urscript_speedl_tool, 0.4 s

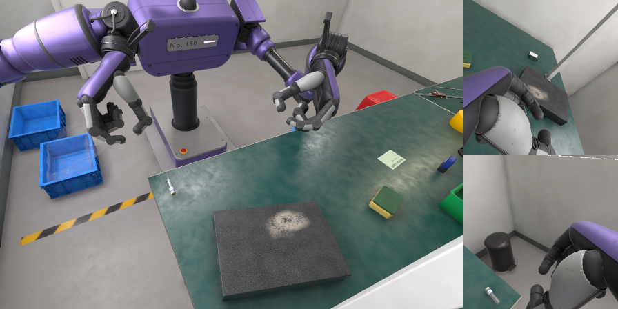R -257 467 505, 43 83 -36, -65 0 -76, 13, tips 29 54 195, 30 110 198, 11 76 130, -17 71 116, -37 68 104. L 186 388 555, -84 37 -40, -51 -25 82, 11, tips 30 -56 196, 31 -109 198, 11 -76 130, -17 -70 116, -37 -68 105. Camera 590, 6 71 70, 100 -9 0

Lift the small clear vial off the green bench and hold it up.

speedl(in_tool([0.041, -0.054, 0.105, -0.15, -0.22, 0.27]), a=5) # right
rq_move(236) # right
set_thumb([0.000, 0.000, 0.000]) # right
set_index([0.000, 0.000, 0.000]) # right
set_middle([0.000, 0.000, 0.000]) # right
set_ring([0.000, 0.000, 0.000]) # right
set_little([0.000, 0.000, 0.000]) # right
speedl(in_tool([0.059, -0.091, 0.120, -0.08, 0.01, 0.04]), a=5) # left
rq_move(238) # left
set_thumb([0.000, 0.000, 0.000]) # left
set_index([-0.002, -0.001, 0.000]) # left
set_middle([0.000, 0.000, 0.000]) # left
set_ring([0.000, 0.000, 0.000]) # left
set_little([0.000, 0.000, 0.000]) # left
